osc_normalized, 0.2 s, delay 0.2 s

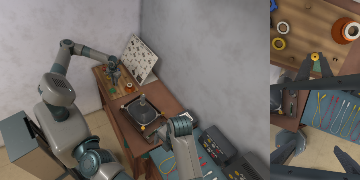R 348 -399 379, 0 0 -100, 0 -100 0, 128. L 553 367 57, 0 0 -100, 28 -96 0, 25. Base. Camera 54 -508 1144, 42 50 -76, 78 -63 2

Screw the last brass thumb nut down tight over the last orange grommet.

[0.000, 0.000, 0.000, 0.000, 0.000, 0.000, -1.00, -0.100, -0.257, 0.094, 0.005, -0.004, 0.188, 0.77, 0.000, 0.000, 0.000]
